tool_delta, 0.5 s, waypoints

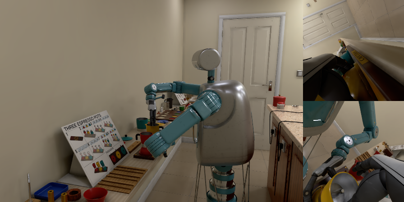R 10 371 1523, 0 100 0, -2 0 -100, 96, tips 16 -10 124, 24 103 125, 6 103 125. L 14 508 1517, -76 34 56, -59 0 -81, 76, tips 14 0 124, 23 -93 126, 6 -90 126. Base. Camera 551, 0 16 99, 100 0 0

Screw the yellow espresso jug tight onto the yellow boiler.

R500501521500500437483t500512500i500492500m500489500 L500500500500500500485t501461496i499520500m500519498 B500500500
